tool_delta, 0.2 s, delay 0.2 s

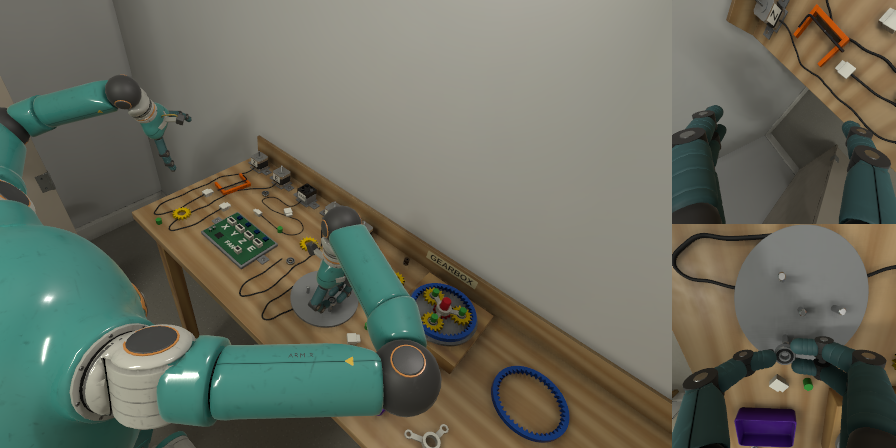R 55 739 536, 0 100 0, 68 0 73, 14, tips 0 -16 129, 12 14 130, -12 15 131. L -381 639 973, 22 84 50, -7 53 -85, 126, tips 0 75 145, 12 -74 147, -12 -74 147. Base. Camera 782, 6 68 73, 100 -9 0

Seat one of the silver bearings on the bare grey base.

R502500511501499500486t500506497i500494496m500494497 L500500500
